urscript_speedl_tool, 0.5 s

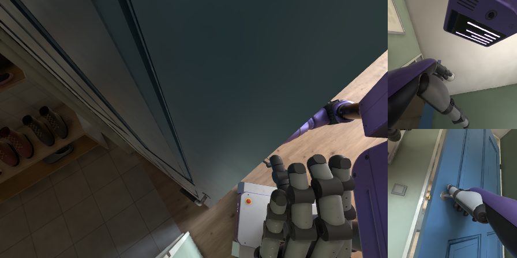R 10 935 145, -63 47 -62, -62 -79 3, 0, tips 112 168 139, 40 140 183, 9 146 195, -23 137 185, -56 120 159. L 175 366 80, -7 -29 96, 0 96 29, 168, tips 26 19 216, 37 -183 218, 7 -183 219, -22 -184 213, -49 -181 180. Camera 1867, -5 91 41, 100 5 0

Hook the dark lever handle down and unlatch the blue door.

speedl(in_tool([-0.126, -0.030, -0.199, 0.07, 0.01, -0.53]), a=5) # right
rq_move(255) # right
set_thumb([0.002, 0.000, 0.000]) # right
set_index([0.000, 0.000, 0.000]) # right
set_middle([0.000, 0.002, -0.001]) # right
set_ring([0.000, 0.000, 0.000]) # right
set_little([0.000, 0.000, 0.000]) # right
speedl(in_tool([0.000, 0.000, 0.000, 0.00, 0.00, 0.00]), a=5) # left
rq_move(0) # left
set_thumb([0.000, 0.000, 0.000]) # left
set_index([0.000, 0.000, 0.000]) # left
set_middle([0.000, 0.000, 0.000]) # left
set_ring([0.000, 0.000, 0.000]) # left
set_little([0.000, 0.000, 0.000]) # left
